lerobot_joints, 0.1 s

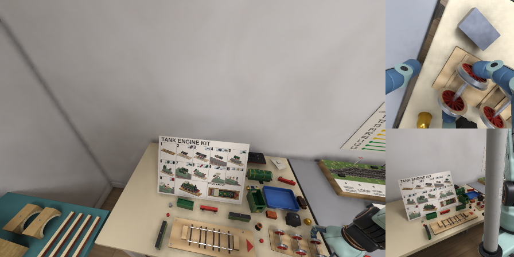R joints 40 24 130 17 19 -140, 257 -238 37, 0 -1 -100, 9 100 -1, 65, tips 0 -46 147, 34 18 147, -33 18 147. Torso joints 256. Base. Camera 58 224 716, 77 12 -63, 16 -99 0
{"j1.pos": 39.8, "j2.pos": 23.8, "j3.pos": 130.3, "j4.pos": 16.8, "j5.pos": 19.5, "j6.pos": -139.9, "grip.pos": 46, "thumb_x.pos": 0.0, "thumb_y.pos": -45.5, "thumb_z.pos": 146.8, "index_x.pos": 34.0, "index_y.pos": 18.5, "index_z.pos": 147.4, "middle_x.pos": -33.4, "middle_y.pos": 18.1, "middle_z.pos": 147.4, "t1.pos": 256.2, "forward.pos": 0.0, "left.pos": 0.0, "turn_left.pos": 0.0}

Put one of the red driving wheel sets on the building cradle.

{"j1.pos": 39.7, "j2.pos": 23.2, "j3.pos": 130.5, "j4.pos": 16.4, "j5.pos": 19.8, "j6.pos": -139.4, "grip.pos": 36, "thumb_x.pos": 0.0, "thumb_y.pos": -45.9, "thumb_z.pos": 147.0, "index_x.pos": 28.9, "index_y.pos": 16.9, "index_z.pos": 146.8, "middle_x.pos": -28.4, "middle_y.pos": 16.5, "middle_z.pos": 146.8, "t1.pos": 256.2, "forward.pos": -0.3, "left.pos": 0.0, "turn_left.pos": 0.0}
